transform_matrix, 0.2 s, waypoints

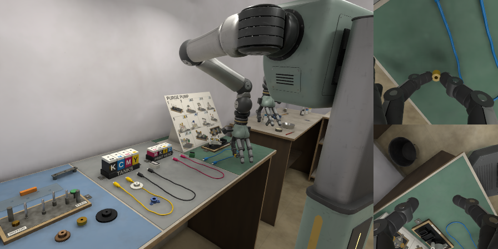R 463 -314 147, 1 0 -100, -98 18 -1, 50, tips 0 -35 145, 23 103 129, 0 33 147, -23 101 131. L 351 -24 38, 1 0 -100, 98 -20 1, 8, tips 0 14 145, 23 -89 140, 0 -12 146, -23 -87 140. Base. Camera -362 702 427, 82 -51 -26, -51 -86 7
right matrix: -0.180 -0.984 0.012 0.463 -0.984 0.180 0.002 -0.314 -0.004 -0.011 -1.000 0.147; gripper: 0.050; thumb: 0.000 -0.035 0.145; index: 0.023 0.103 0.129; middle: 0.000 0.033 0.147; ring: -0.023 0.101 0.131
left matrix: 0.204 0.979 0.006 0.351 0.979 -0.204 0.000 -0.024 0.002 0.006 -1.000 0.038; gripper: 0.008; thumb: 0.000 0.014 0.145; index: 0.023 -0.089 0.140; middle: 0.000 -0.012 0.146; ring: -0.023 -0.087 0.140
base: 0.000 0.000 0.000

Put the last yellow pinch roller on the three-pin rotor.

right matrix: -0.180 -0.984 0.012 0.462 -0.984 0.180 0.003 -0.313 -0.005 -0.011 -1.000 0.146; middle: 0.000 0.032 0.147; ring: -0.023 0.102 0.130
left matrix: 0.031 1.000 0.003 0.373 1.000 -0.031 0.000 -0.026 0.000 0.003 -1.000 0.118; gripper: 0.000; thumb: 0.000 0.009 0.143; index: 0.023 -0.088 0.140; middle: 0.000 -0.006 0.144; ring: -0.023 -0.088 0.139
